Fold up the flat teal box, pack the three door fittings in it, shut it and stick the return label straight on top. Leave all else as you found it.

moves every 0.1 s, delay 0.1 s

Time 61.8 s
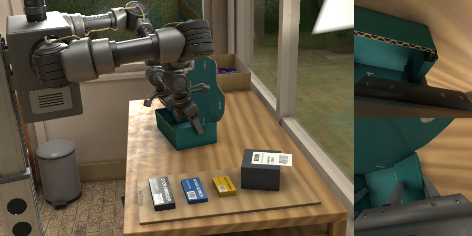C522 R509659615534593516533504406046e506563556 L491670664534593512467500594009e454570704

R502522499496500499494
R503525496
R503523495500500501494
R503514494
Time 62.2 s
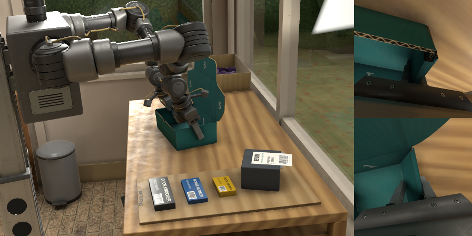C522 R509666614536593512533500406036e505567559 L491670664534593512467500594009e454570704

R502505495500500500494
R502500495
R503500494499500500494
R503499494
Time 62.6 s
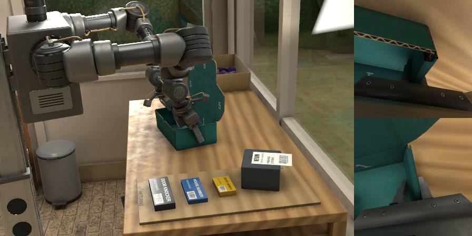C522 R510668613535593513533501406027e506569557 L491670664534593512467500594009e454570705

R504500493499500500494
hold
R503501495498500500494
hold
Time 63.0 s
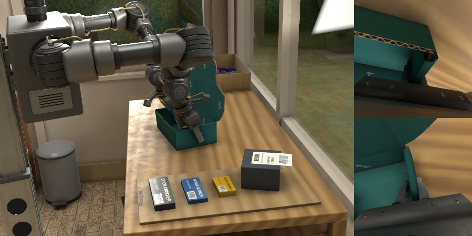C522 R510667612535593514533501406020e506569555 L491670664534593511467500594009e454570705

R503500497498500499494
R503498497
R502497498499500499494
R502496499
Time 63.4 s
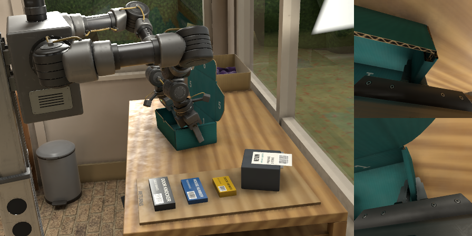C522 R510667611535593513533501406013e506569555 L491670664534593511467500594009e454570705

R502496500499500500496
R502496500
R502497500499500500497
R501498500
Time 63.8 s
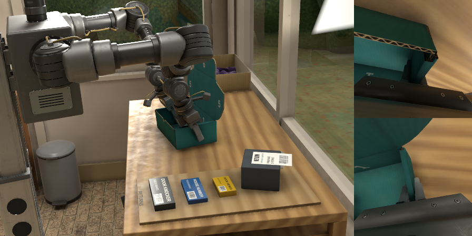C522 R510666611535593512533500405010e506568556 L491670664535593510467502594009e453570705

R501499500500499500497
hold
hold
R501504500
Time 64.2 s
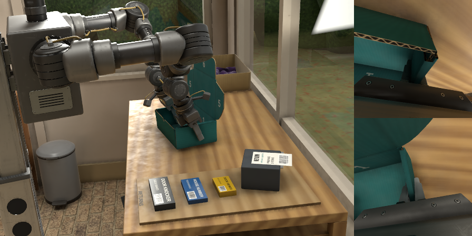C522 R510666611536593511533499405009e506568556 L491670664535593510467502594009e453570705

R501508501501499500497
R500511501
R500512501e500507502
R500514501500500500500e500508504
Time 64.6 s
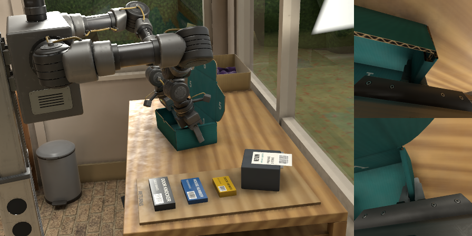C522 R511667611535593512533500406009e506569555 L491670664534593512467500594009e454570704

R500519501
R500523501500500500504
R500525500
R500524500499499501500
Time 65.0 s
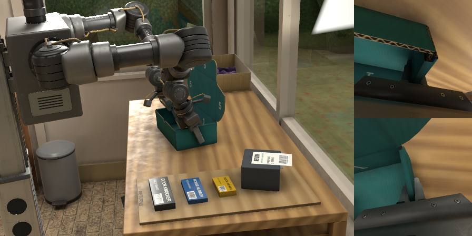C522 R511669611536592512532500405010e506570556 L491670664534593512467500594009e454570705

hold
hold
hold
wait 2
R501509501500499500517 L501504502501500498517
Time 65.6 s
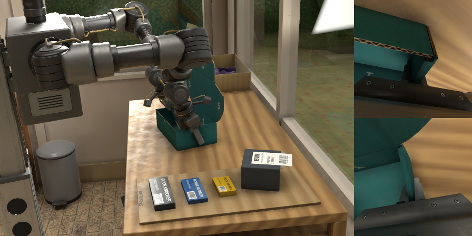C522 R510670610535593512533500405009e506571556 L491670664534593512467500594009e454570705

R500499501 L501497503
R499485501 L500485503501500499500
R497468500 L498470502
R491448497500500501500e497457494 L492450498499500500500
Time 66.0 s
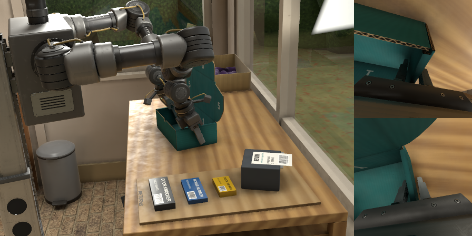C522 R510665611535593512533500406026e506566555 L491665665534593512466500594026e453566705

R486438492499503503500e494448493 L486438497497498502500
R487450484500516506500 L484445505490490503500
R490474476502529509540 L484465516483481504474
R494493472503538510540e498485488 L487481525477474505500
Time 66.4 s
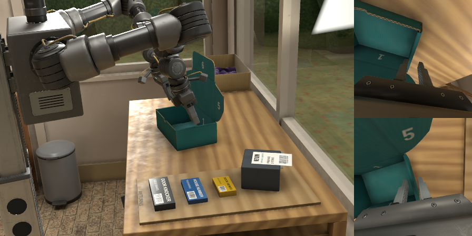C522 R505646605530595507515503401026e505551551 L485645666530595505455509589026e445552714

R495499472503541510540e498486488 L490487528474472505500
R494501472502541510540e500492485 L489488528474471504500
R492501471503541511530e503501476 L488487527474471504500
R492500470503541511500 L489487526474471504500
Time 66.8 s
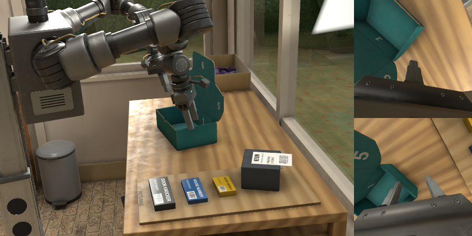C522 R503646594518598498461505408078e505548544 L481639677527595483425532558000e426555734

R493501471503541510500 L492488525474472505500
R494501473503540510500 L501490523474475508500e459514524
R494501472503541510500 L511491521473478510500
R491500466503540510500 L520492517472481512500
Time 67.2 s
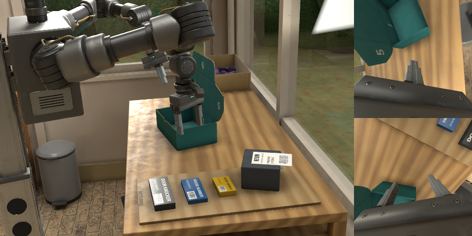C522 R501646585505600497422501437079e505550535 L480635686528589463410537521000e411560744

R487500457503536510500 L524492514472483513500
R480500445502526509500e488505436 L526492514472484514500
R475500435501516508500 L526491514472484514500
R471500429500508506500 L527491515472483514500
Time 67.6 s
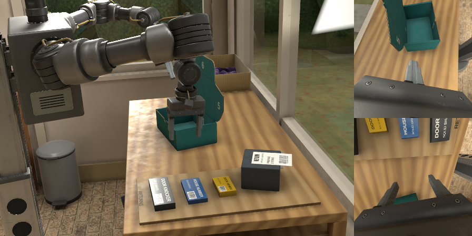C522 R495646567491600501404492475079e503553513 L489632692524575438403521487000e409566746

R470500429500504505500 L525491514474484513500
R469500429500503505500 L517494510482489508500
R471503431500503505500
R476521443500502502500e462520448
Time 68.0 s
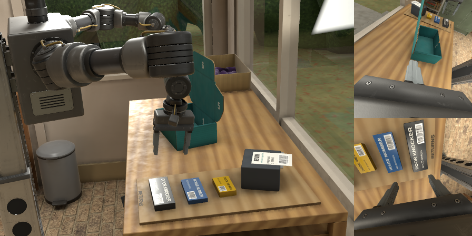C522 R483646537484599503403485483079e486558477 L497629697527557423406500467000e413574744

R482537459499501498500e475526466
R491532478e489520485
Re497509496
hold
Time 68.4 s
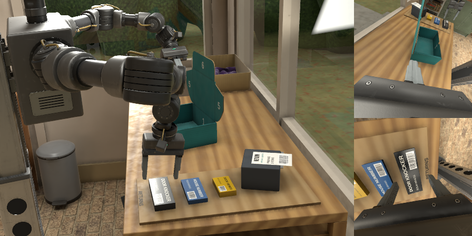C522 R478656525486599502402486484079e479565469 L497629696527557423406500467000e413574744

hold
hold
hold
hold
